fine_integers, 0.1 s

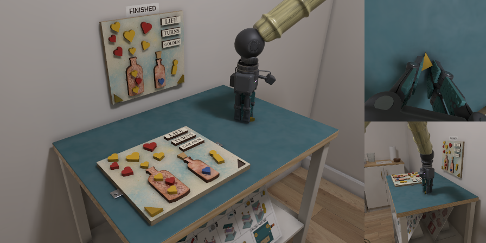R 645 -183 23, 0 0 -100, -28 96 0, 19. Base. Camera 157 582 477, 63 -62 -47, -71 -70 -2
64480,-18323,2317,4375,-31067,15,1869,0,0,0

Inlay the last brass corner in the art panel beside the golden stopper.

64408,-18310,3390,4381,-31089,29,1284,4,2,-2
